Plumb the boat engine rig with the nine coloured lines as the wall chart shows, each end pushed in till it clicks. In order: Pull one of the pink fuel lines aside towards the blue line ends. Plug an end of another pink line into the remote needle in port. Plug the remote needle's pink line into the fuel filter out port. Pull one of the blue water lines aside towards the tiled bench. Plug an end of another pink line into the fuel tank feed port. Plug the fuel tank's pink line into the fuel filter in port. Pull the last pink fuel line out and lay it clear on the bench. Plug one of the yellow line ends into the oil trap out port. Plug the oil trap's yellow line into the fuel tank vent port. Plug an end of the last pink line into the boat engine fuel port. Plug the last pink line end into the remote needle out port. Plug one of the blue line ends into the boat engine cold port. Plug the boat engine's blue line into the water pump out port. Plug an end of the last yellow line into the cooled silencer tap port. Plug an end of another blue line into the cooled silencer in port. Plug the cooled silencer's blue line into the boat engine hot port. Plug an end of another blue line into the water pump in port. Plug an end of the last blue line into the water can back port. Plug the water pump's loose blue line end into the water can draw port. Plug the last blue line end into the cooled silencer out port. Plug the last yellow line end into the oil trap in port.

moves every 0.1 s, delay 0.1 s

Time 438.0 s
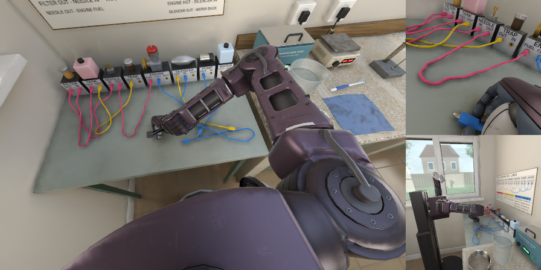C562 R451631323464591481454500589008t515525590i515554591m506537562r492534556l482532550e535561330 E481562

hold
Rt499503500i500496500
Rt499504500
Ri500496500
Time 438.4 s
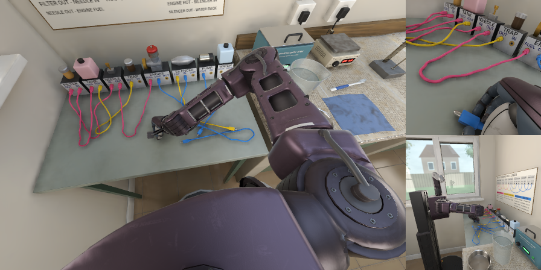C562 R451631323464591481454500589007t515525590i515553591m506537562r492534556l482532550e535561331 E481562

Rt499499500i500496500
Rt500505497i501494497m500500499r500500499
R499503499t501514493i503486492m500500497r500500497l500501498
Rt503522487i505481486
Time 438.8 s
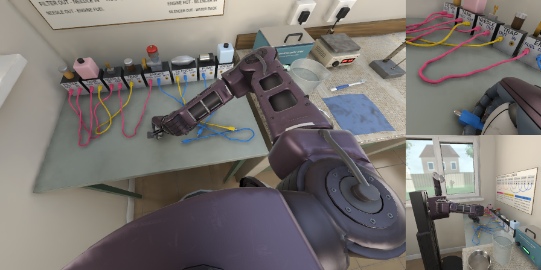C562 R451631323464591481454500589004t515527590i515549591m506537562r492534555l482532550e535561330 E481562

Rm500500497l501500498
Rm500500497r500500498l501500498
R500501499i504481488r500500498
Rm500500497r500500498l500500498
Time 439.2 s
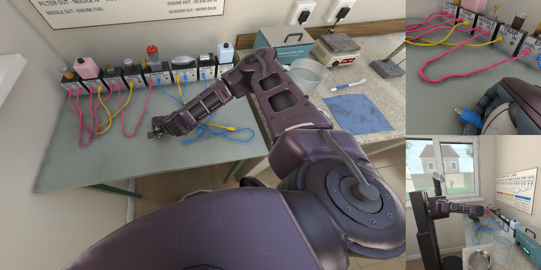C562 R451631323464591481454500589001t516529589i516548590m506537557r492534552l483533547e535561330 E481562

hold
Rt502520488i504481487m500500498r500500498l500500498
Rm500500498r500500498
hold
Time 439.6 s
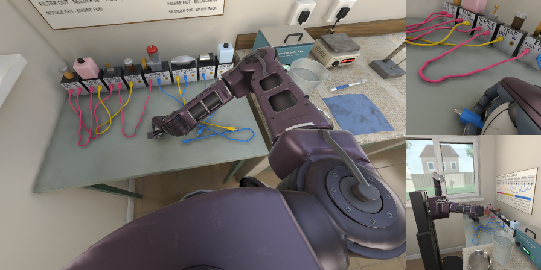C562 R451631323464591481454500589000t515530589i516548590m506537555r492534550l482533544e535561330 E481562

R499498499
R499493499m500501499r500501499l500501499
R499485499t502519489
R500479499t502514493i503485491m500501499r500501498
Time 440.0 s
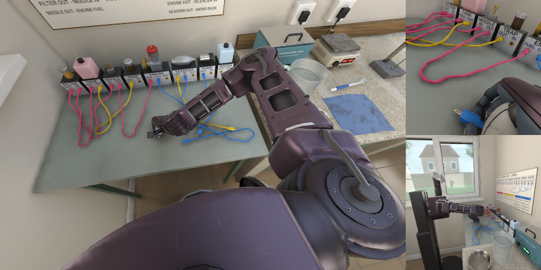C562 R451629323464591481454500589001t515530589i516549591m506538553r492534549l482534543e536559331 E481562

R500473499t501510495i502489494m500500498l500501499e501475503
R499470499t502508496i502490495m500500499r500501499e502473503
R499478499
Rt501509496m500500501r499501500
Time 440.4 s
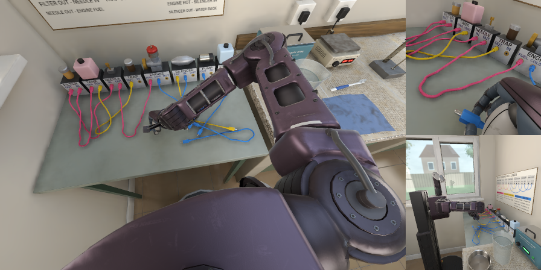C562 R451619323464591481454500589002t515529589i517549592m506538552r492535547l482535542e536551332 E481562

hold
hold
hold
hold
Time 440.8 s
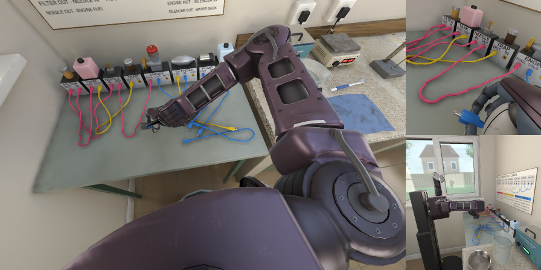C562 R452618323464591481454500589002t515529589i517549592m506538552r491536547l482535542e536550331 E481562

R499487499
R499476499
R499479499
hold
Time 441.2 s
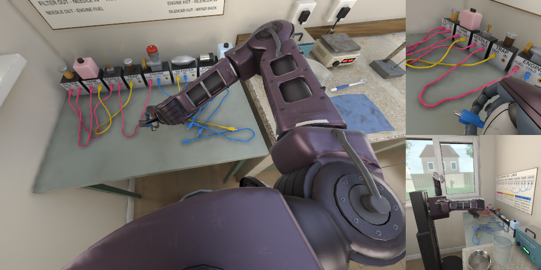C562 R451613323464591481454500589002t515529589i517549592m506538553r491536547l482535542e537547331 E481562

hold
Rt502509496i500489493
hold
B504503502
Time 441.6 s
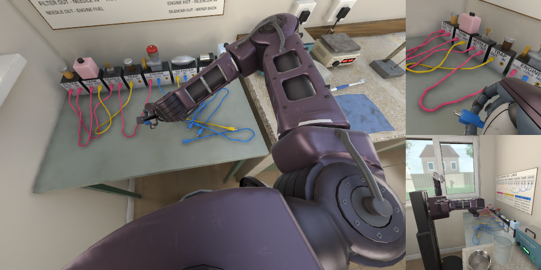C562 R451611323464591481454500589002t515529589i517549592m506538553r491536547l482535542e537545331 E481562

B514510506
B525518511
B531522514
B528519513
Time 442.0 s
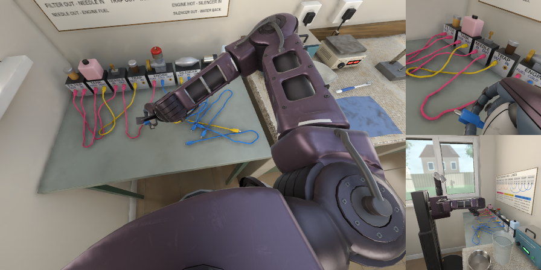C562 R451611323464591481454500589002t515529589i517549592m506538553r491536547l482535542e533546334 E481562

B516511507
Rt503509497
hold
hold
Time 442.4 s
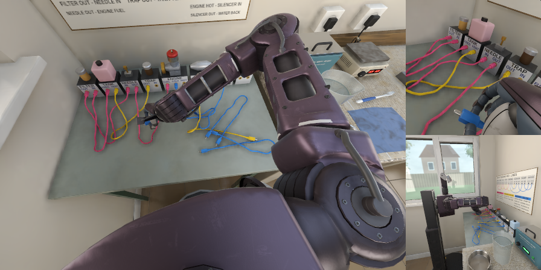C562 R452611323464591481454500589002t516529590i517549592m506538553r491536547l482535542e538545331 E481562

hold
hold
hold
R500499498
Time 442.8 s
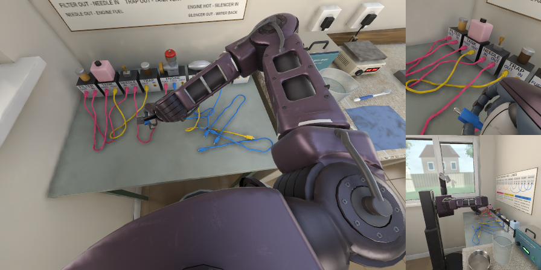C562 R451611323464591481454500589002t517528590i517548591m506538553r491536547l482535542e537545331 E481562

hold
hold
hold
R502481504496512498500
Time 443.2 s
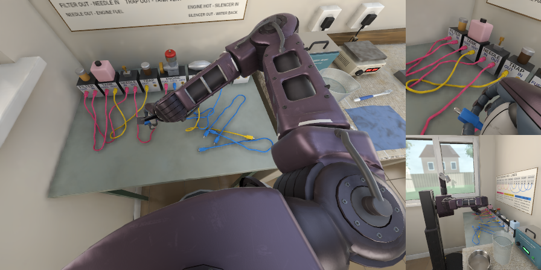C562 R451611323464591481454500589002t517528590i517548591m506538553r491536547l482535542e537545332 E481562

R505462509492524496500
R506452512489531496500t500511495i501489493
R507453513489532496500t501513493i502487491e494461494
R509460516488532498500t501515492i502485490e496459492
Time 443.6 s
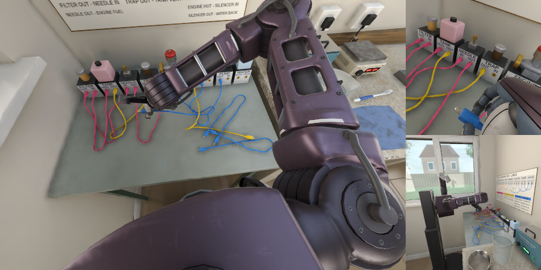C562 R454596328461591483489514598002t517529590i515548591m506538553r491536547l482535542e536533330 E481562

R511467520488532499500t502517491i504484489e498459490
R513479526488531500500t502519489i504482487e502472492
R516488531489531501500t502521487i504481485e505485495
R518495535489532503500e507489496
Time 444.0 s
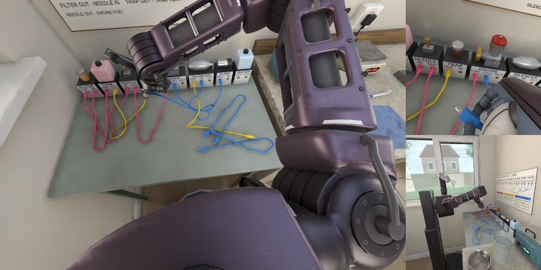C562 R458586337455588486525528593001t517529589i515548591m506538553r491536547l482535542e536523328 E481562

R519500536489532504500t502516491i504483488r500501499e507494498
R519504535490531506500t501511495i503487492m500500499e508503501
R518511533491530506500t501514493i503485490
R516521529492529507500t501516491i504484488
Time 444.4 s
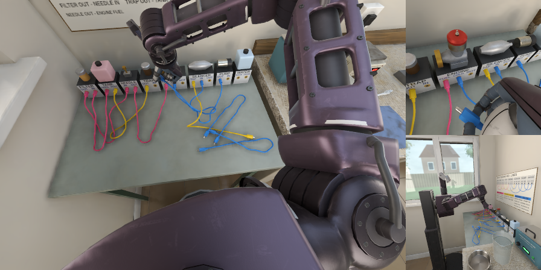C562 R466588353444583496562545564001t517529590i515548591m506538552r491536546l482535542e540522328 E481562

R513529524494526507500t501519489i504482487m500500501
R510533519495522506500t502520488i505480485
R508534515497518505500t502518490i504482487
R507534512498516505500t501514493i503485490
